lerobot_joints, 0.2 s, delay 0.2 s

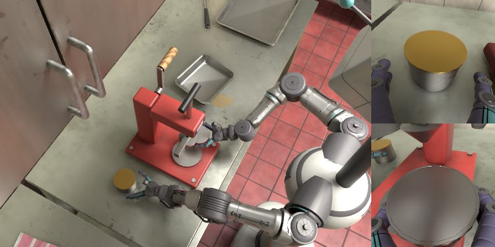R joints 87 22 70 100 8 47 6, 451 22 92, 80 44 -41, 49 -87 0, 67, tips 0 -40 96, 8 38 97, -8 39 97. L joints 103 21 11 73 -1 37 73, 540 284 44, 91 16 -39, 17 -99 0, 83, tips 0 50 96, 8 -49 97, -8 -49 97. Torso joints 299. Camera 127 614 1403, 26 -41 -88, -83 -56 2
{"right_j1.pos": 87.4, "right_j2.pos": 22.2, "right_j3.pos": 69.9, "right_j4.pos": 100.1, "right_j5.pos": 8.0, "right_j6.pos": 46.5, "right_j7.pos": 5.7, "right_grip.pos": 80, "right_thumb_x.pos": 0.0, "right_thumb_y.pos": -39.5, "right_thumb_z.pos": 96.1, "right_index_x.pos": 7.6, "right_index_y.pos": 37.7, "right_index_z.pos": 96.6, "right_middle_x.pos": -7.6, "right_middle_y.pos": 39.0, "right_middle_z.pos": 96.5, "left_j1.pos": 102.8, "left_j2.pos": 20.6, "left_j3.pos": 11.5, "left_j4.pos": 73.4, "left_j5.pos": -1.2, "left_j6.pos": 36.9, "left_j7.pos": 73.3, "left_grip.pos": 100, "left_thumb_x.pos": 0.0, "left_thumb_y.pos": 50.0, "left_thumb_z.pos": 96.0, "left_index_x.pos": 7.6, "left_index_y.pos": -49.3, "left_index_z.pos": 96.7, "left_middle_x.pos": -7.6, "left_middle_y.pos": -49.3, "left_middle_z.pos": 96.7, "t1.pos": 298.7}

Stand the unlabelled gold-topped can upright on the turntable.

{"right_j1.pos": 87.1, "right_j2.pos": 34.5, "right_j3.pos": 70.9, "right_j4.pos": 104.6, "right_j5.pos": 8.1, "right_j6.pos": 53.3, "right_j7.pos": 6.9, "right_grip.pos": 62, "right_thumb_x.pos": 0.0, "right_thumb_y.pos": -3.9, "right_thumb_z.pos": 90.5, "right_index_x.pos": 7.6, "right_index_y.pos": 5.5, "right_index_z.pos": 91.7, "right_middle_x.pos": -7.6, "right_middle_y.pos": 5.9, "right_middle_z.pos": 92.5, "left_j1.pos": 91.8, "left_j2.pos": 17.5, "left_j3.pos": 14.0, "left_j4.pos": 50.6, "left_j5.pos": -1.3, "left_j6.pos": 24.9, "left_j7.pos": 74.9, "left_grip.pos": 100, "left_thumb_x.pos": 0.0, "left_thumb_y.pos": 50.0, "left_thumb_z.pos": 96.0, "left_index_x.pos": 7.6, "left_index_y.pos": -49.4, "left_index_z.pos": 96.7, "left_middle_x.pos": -7.6, "left_middle_y.pos": -49.4, "left_middle_z.pos": 96.7, "t1.pos": 300.1}
